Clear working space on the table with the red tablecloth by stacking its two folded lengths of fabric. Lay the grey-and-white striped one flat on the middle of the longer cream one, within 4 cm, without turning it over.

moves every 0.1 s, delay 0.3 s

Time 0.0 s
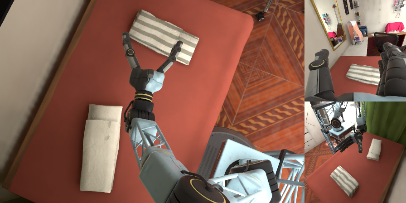C580 R497767349514507599596522484153t500408676i530590678m500590678r470590678e518666224

hold
R500502505499500500500
R500506512497500500500
R501509519493499501500
R502511522489497501500
R504511522485494500500
R504510521482492499500
R504510519481490498500
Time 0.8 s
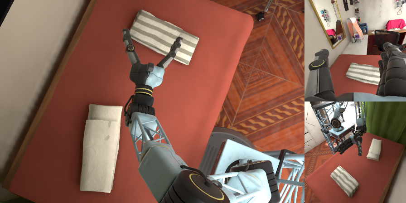C580 R497770354514513598596522484153t500408676i530590678m500590678r470590678e517666226

R505509517482489498500
R505510517482489497500
R505510517482488496500
R505511516483487495500
R506512516484487495500
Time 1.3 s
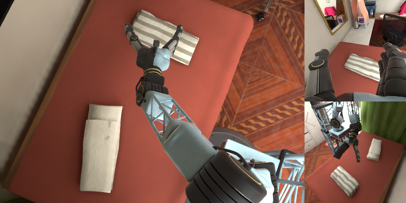C580 R499776364500541591599515493153t500408676i530590678m500590678r470590678e532659235

R506512515486488495500
R505511513488488496500
R505510511490489496500
R506508509492491497500
R504507507494492497500
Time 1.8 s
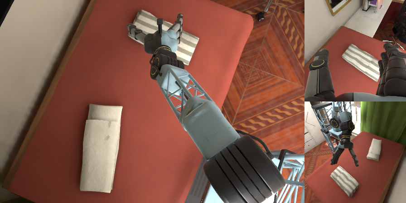C580 R502783372488564576599507510153t500408676i530590678m500590678r470590678e540656243

R504506505495493498500
R503505505496493498500
R503505505496493498500
R503506504497493498500
R504505504497494498500
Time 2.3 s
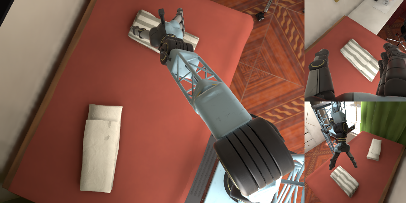C580 R504787376481573565597503524153t500408676i530590678m500590678r470590678e545656251

R503504504498494499500
R502504503498494499500
R504505504498494499500
R504505504498494498500
R502505503498494498500
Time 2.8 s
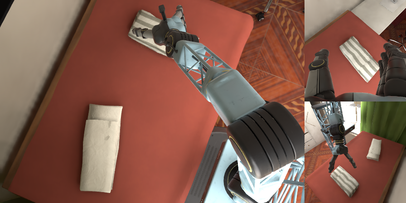C580 R505790377477577560594501535153t500408676i530590678m500590678r470590678e552655259

R502505502498494499500
R504505503499494499500
R504505503499493499500
R503505502499493499500
R504505502499494499500
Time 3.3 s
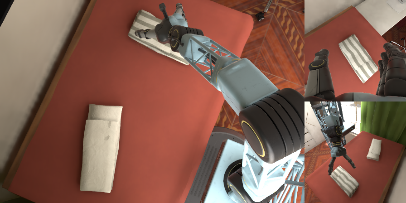C580 R507793379473579555590500544153t500408676i530590678m500590678r470590678e558656266

R504505503499493498500
R503506502499492498500
R504507502499492499500
R506507502499492499500
R506507502499491499500
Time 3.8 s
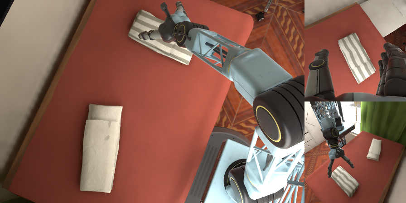C580 R509796380469581550584498555153t500408676i530590678m500590678r470590678e566657272

R505508502499490499500
R507508502500490499500
R507509501501490499500
R506509500501489499500e522507515
R507509500501489500500e525508516
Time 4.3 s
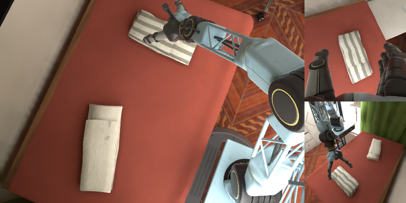C580 R512799381464582544574497567153t500408676i530590678m500590678r470590678e575659280

R507509500501490501500e530510517
R508509499502491501500e535511518
R508509498502490501500
R509510496502491502500
R511512495502492503500
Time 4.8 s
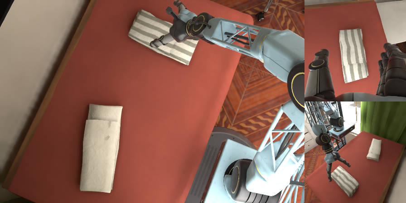C580 R515804381457582539561494579153t500408676i530590678m500590678r470590678e587663288

R512513493503493503500
R512512493503494503500
R512511491
R509508492
R504504495
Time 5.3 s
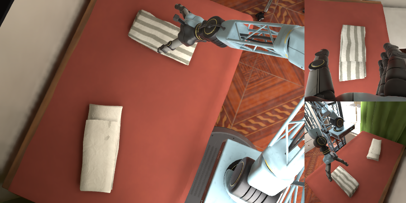C580 R520810379450579536549492587153t500408676i530590678m500590678r470590678e607670296

hold
hold
R494506503
R488513507500499500500
R481523511
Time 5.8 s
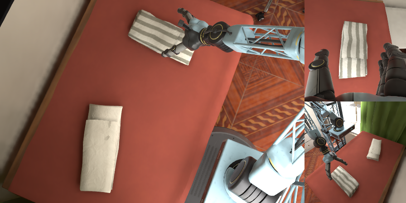C580 R523812376448578536547491588153t500408676i530590678m500590678r470590678e617674298

R480529512
R482531509
R486531506t500501500i500498500m500499500r500499500
R492527504501500500500t500502501i500499500
R495524502t500507502i500497501m500497501r500497501
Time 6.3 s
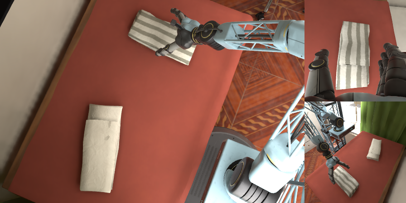C580 R516822381447578535546492588153t500408676i530590678m500590678r470590678e614681308

R498519501t500502500i500498500m500498500r500498500
R499516500t500503499i500496500m500496500r500496500
R500509500500500500500i500499500m500499500r500499500
Rt500505502i500498501m500498501r500498501
Rt500513504i500495502m500495502r500492503
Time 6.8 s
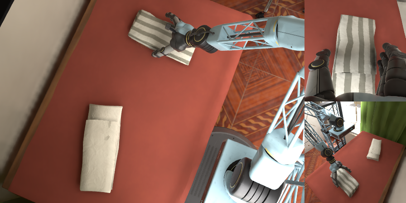C580 R513835382447577535546491588152t500412677i530587679m500587679r470587679e614693320

Rt500514505i500493502m500493502r500491503
Rt500514504i500493502m500493502r500491503
Rt500511503i500495502m500495502r500492503
Rt500510501i500494501m500494501r500491502
Rm500493501
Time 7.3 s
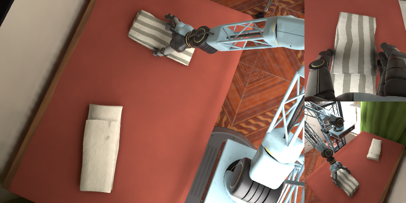C580 R513836383447577535546491588135t500423680i530581680m500581680r470584679e614695322

hold
R500499500t500510500i500497500m500493501r500493501
Rt500511500m500493501r500493501
Ri500497499m500492500r500493500
Rt500511499i500496499m500491500r500493500
Rt500512499i500496499m500490500r500493500
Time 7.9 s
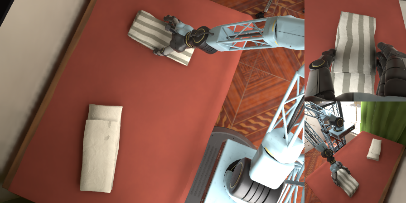C580 R513836382448577535546491588126t500429681i530573682m500578681r470579680e614694322

Rt500513499i500496499m500489500r500492500
Rt500513499i500496499m500488500r500492500
Rt500514499i500496499m500487501r500491500
Ri500496499m500487501r500491500
R499494499t500511499i500498499
R499486499t500509499
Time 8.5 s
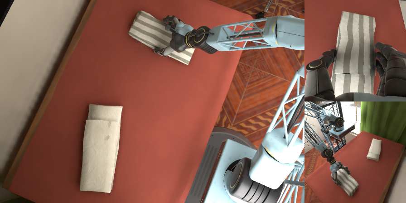C580 R513836382447577535546491588117t500434679i530566680m500574679r470573679e614694322

R496478496i500500499m500488500
R492472492500501500500r500494500
R484470483500503500500i500499500
R477470475500505500500t500509500i500498500r500495500
R470474466500508500500m500491501
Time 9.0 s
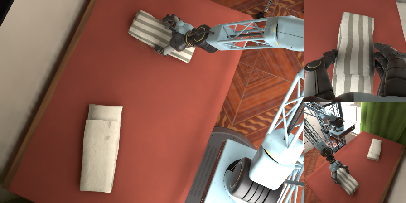C580 R512831382447577535546491588111t500436677i530562679m500570679r470569679e613690318

R467479461500512499500t500509500i500498500r500496500
R467485457500514499500i500498500m500491501r500496500
R468488456501514500500r500496500
R470491456501514500500t500509500m500491500r500496500e457483478
R471492456500514499500i500499500r500496500e459488481
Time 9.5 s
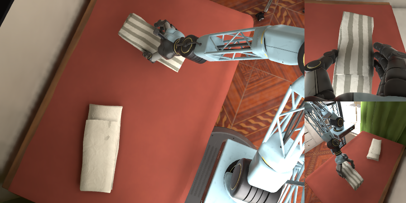C580 R500818369452577541556492582107t500437677i530560679m500567678r470566678e597675306

R471494455500514499500e459491482
R471495455500514499500e459494484
R472496454500514500500t500509500i500498500m500491501r500496500e459497487
R472497452500514500500e459500490
R473497452500514499500e459504493
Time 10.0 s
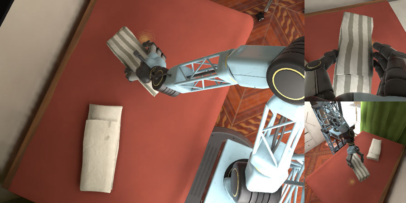C580 R484813347464577552575491565104t500439677i530559679m500566678r470564678e576667295

R472498451500515499500e457507495
R472499450500515499500e455510497
R472500449500515500500t500509500i500498500m500491500r500496500e453513497
R473500448500515500500e453516496
R474500448500515500500e452518495
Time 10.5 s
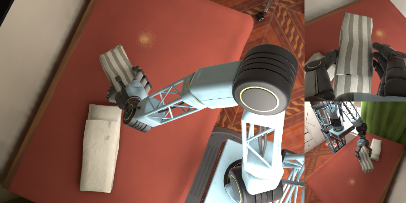C580 R470812323478577560589491544102t500440677i530557679m500565678r470563678e555667290

R475501448500515499500e451519493
R476502448500515499500t500510499i500499499m500491500r500495500e450520490
R477503447500515500500e451522488
R478504447500514500500e453523485
R481506449500513500500e456523484
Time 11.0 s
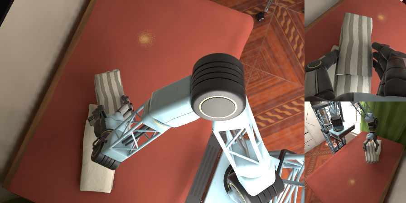C580 R457812297495577563598491518099t500441677i530555679m500563678r470562678e531674288

R484509453500509500500e461521483
R488512460500506500500t500509500i500498500m500489500r500494500e467519485
R492515470500503500500e473518489
R496517481
R498517491
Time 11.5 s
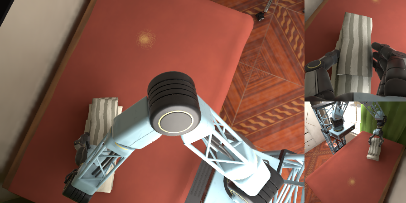C580 R446815271510577563599491495097t500443676i530554678m500563678r470561677e508685281

R500513497
Rt500510500i500498500
hold
R500499500t500511499m500490500r500495500
hold
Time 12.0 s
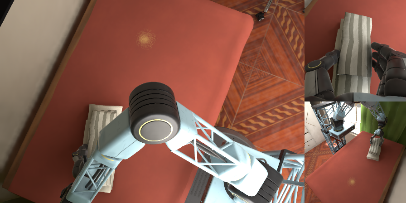C580 R444823261512577562599491492095t500443676i530553678m500561678r470559677e498693277

hold
R500501500
R500502500t500505500m500493500r500496500
R500502500t500501500m500499500r500499500
Rt500499500i500501500m500501500r500501500
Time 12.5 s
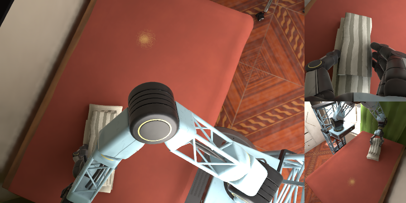C580 R444823261512577562599491492093t500445676i530551678m500561678r470559677e498693277

Rt500499500
Rt500499500i500502500m500501500r500502500
Rt500499500i500502500m500501500
Rt500496500i500505500m500504500r500505500
Rt500490500i500511500m500508500r500507500
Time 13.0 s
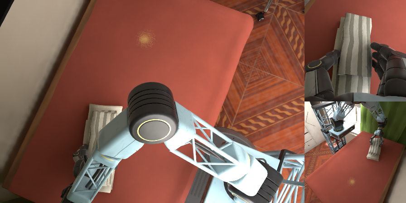C580 R444824261512577562599491492096t500443676i530552678m500562678r470560677e498693277

Rt500485499i500514500m500511500r500510500
Rt500486499i500514500m500511500r500510500
Rt500488500i500513500m500510500r500510501
Rt500490500i500511500m500509500r500509501
Rt500492500m500505500r500505500
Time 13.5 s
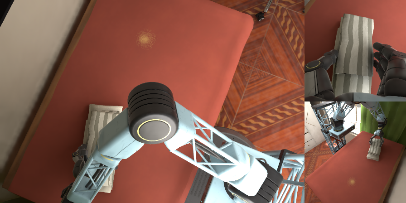C580 R444824261512577562599491492112t500435676i530562678m500570678r470568677e498693277

Rt500496500m500501500r500501500
Rt500499500m500498500r500498500
Rm500497500
R500497500t500498500i500503500m500499500r500501500
R500490500t500494500i500506500m500504500r500505500
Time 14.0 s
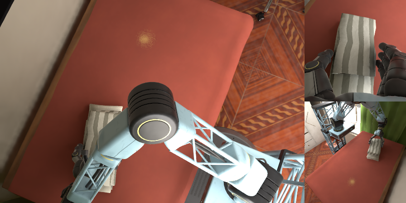C580 R444824261512577562599491492138t500420676i530577678m500582678r470579678e498693277

R500481498t500492501i500509500m500508501r500509500
R500471495t500493501m500505501r500510500
R500463489t500492500i500507500m500506500r500508500e516482493
R499457482500501500500t500495500i500505500m500504500r500504500e516481490
R499458477t500496500e513483486
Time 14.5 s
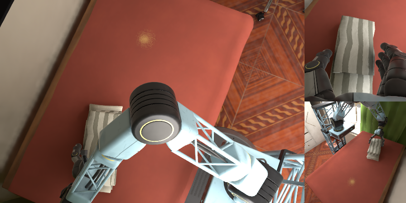C580 R444820261512577562599491492146t500415676i530583678m500584678r470583678e500691277

R498464474e508486484
R498473476
R499482483
R499490489
hold
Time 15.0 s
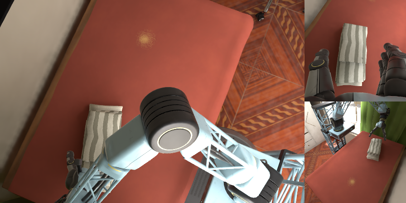C580 R443800252512578562599492492153t500407676i530591678m500591678r470591678e507682271

R500499498
hold
hold
hold
hold
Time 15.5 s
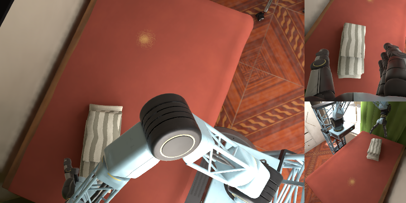C580 R443795247512577562599491491153t500407676i530591678m500591678r470591678e508680268

hold
hold
hold
hold
hold
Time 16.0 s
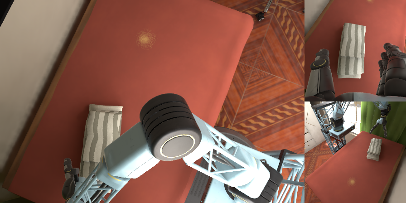C580 R443795246512577562599491491153t500407676i530591678m500591678r470591678e508680268

hold
hold
hold
hold
hold
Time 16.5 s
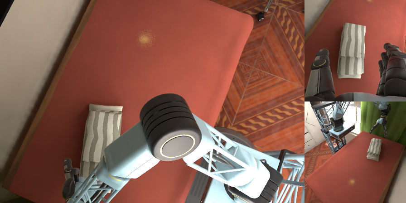C580 R443795246512577562599491491153t500407676i530591678m500591678r470591678e508680268

done
